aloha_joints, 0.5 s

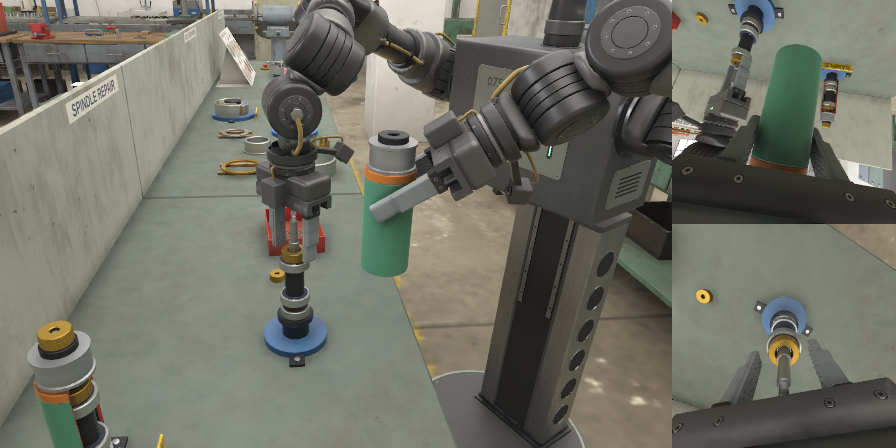R joints 114 -7 -117 64 -73 34 148, 593 -14 992, 0 0 -100, -21 98 0, 58. L joints 120 49 -101 125 -45 -13 130, 568 157 1127, 63 -52 -58, 63 77 0, 57. Torso joints 680. Base. Camera 909 569 1353, -50 -75 -44, -84 55 2
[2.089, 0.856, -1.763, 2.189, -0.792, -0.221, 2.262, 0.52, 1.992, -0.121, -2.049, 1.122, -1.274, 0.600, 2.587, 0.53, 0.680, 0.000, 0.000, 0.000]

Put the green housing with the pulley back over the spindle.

[2.099, 0.783, -1.750, 2.170, -0.810, -0.239, 2.318, 0.43, 2.176, -0.092, -2.120, 1.157, -1.272, 0.788, 2.326, 0.53, 0.680, 0.000, 0.000, 0.000]
